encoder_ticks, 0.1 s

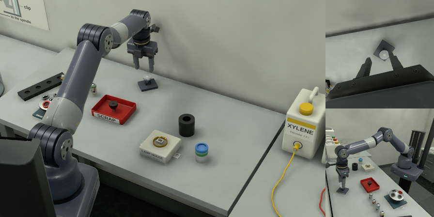R joints 14 67 35 0 75 0, 701 -163 936, 6 -2 -100, -25 -97 0, 52. Torso joints 529. Base. Camera -1058 -537 2150, 77 13 -62, 15 -99 -3
2211,2807,2443,2048,2899,2049,52,529,0,0,2048

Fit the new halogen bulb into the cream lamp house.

2219,2807,2466,2048,2876,2041,52,529,0,0,2048
